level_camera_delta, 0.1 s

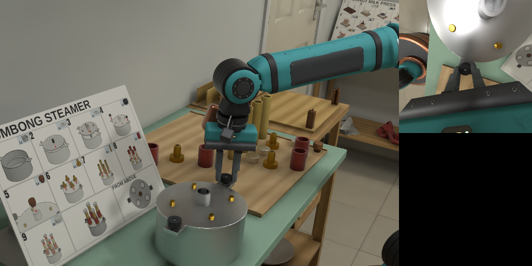R 103 572 1121, 0 100 0, -100 0 -5, 25. Camera 1514, 3 39 92, 100 -7 0

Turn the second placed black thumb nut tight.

R500500499500563500475
